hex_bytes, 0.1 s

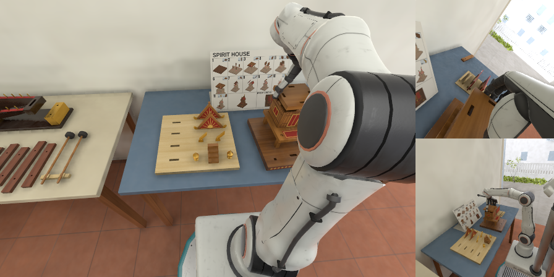R 370 408 563, 7 100 0, 99 -7 15, 131, tips 24 -31 167, 32 122 178, 5 121 179, -21 121 173, -41 157 139. Base. Head -4 51. Camera 615, 0 78 63, 100 0 0

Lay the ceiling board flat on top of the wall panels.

7FE7FA8157F37F07FF252800800800800800800800800800800800800800800800800800800800800
